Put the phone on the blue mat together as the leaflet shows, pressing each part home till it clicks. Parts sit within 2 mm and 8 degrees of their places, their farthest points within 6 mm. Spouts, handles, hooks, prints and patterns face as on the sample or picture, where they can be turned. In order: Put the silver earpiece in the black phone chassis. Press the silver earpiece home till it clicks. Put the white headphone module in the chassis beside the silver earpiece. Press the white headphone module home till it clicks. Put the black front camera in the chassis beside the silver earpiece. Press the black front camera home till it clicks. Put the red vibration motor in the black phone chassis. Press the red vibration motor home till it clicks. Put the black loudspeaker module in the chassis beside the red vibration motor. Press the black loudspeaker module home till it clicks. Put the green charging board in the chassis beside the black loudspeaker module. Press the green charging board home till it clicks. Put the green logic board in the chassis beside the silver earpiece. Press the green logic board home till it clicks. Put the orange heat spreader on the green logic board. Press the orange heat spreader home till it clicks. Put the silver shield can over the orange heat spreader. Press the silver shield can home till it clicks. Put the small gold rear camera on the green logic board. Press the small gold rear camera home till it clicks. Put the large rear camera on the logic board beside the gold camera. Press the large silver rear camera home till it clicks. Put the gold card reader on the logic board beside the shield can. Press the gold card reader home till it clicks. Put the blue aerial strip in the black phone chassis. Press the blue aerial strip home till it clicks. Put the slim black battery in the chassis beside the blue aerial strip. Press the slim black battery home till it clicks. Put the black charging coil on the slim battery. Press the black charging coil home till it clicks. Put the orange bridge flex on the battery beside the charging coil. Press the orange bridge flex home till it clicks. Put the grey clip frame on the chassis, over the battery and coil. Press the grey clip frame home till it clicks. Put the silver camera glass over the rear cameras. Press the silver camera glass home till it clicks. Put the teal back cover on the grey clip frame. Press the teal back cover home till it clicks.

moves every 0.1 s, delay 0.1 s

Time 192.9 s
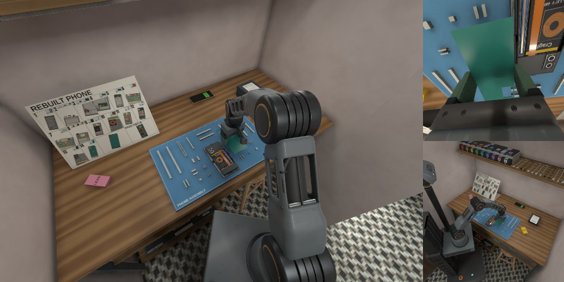C552 R518660371500600501414500448074e533556307 E510553

R475504455
R479505462
R486506474
R493506487
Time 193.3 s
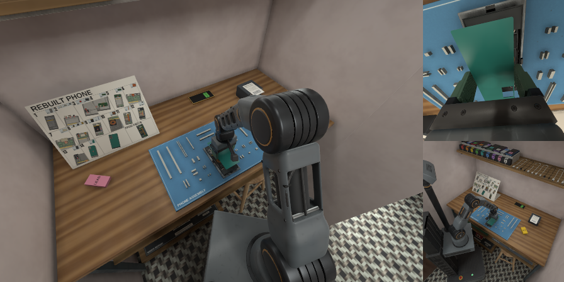C552 R509662355500600501414500448074e529551300 E510553

R497503495
hold
hold
hold
R500503501
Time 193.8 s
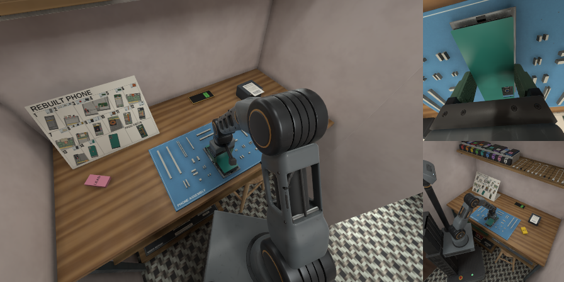C552 R509663353500600500414500448074e528551299 E510553

R500505501
R500506501501499499500
R500505500
R500503499500500500500
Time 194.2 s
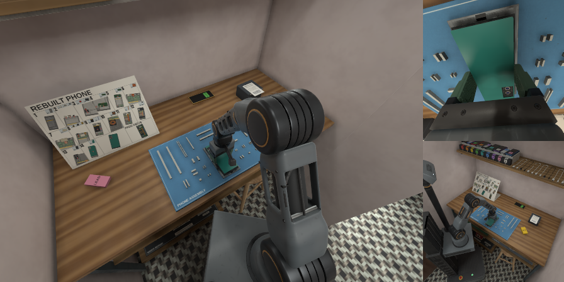C552 R508665354501600501415501448074e527552301 E510553

R501502500
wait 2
R500501500500500500510
R500500500500500500505
hold
